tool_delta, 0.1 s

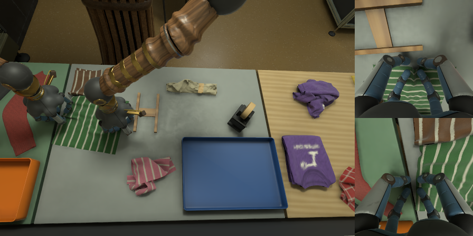R -455 781 320, -6 100 0, 60 3 -80, 32, tips 0 -25 179, 26 0 178, -1 27 178, -28 0 179. L -186 782 279, 4 100 0, 63 -3 -78, 32, tips 0 25 179, 27 0 179, 1 -26 178, -26 1 178. Base. Camera 800, 6 93 37, 100 -7 0

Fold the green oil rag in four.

R502500503500500500492t500506500i496500501m501496501r505500500 L499498502500500500492t500495500i495500500m499504501r504499501
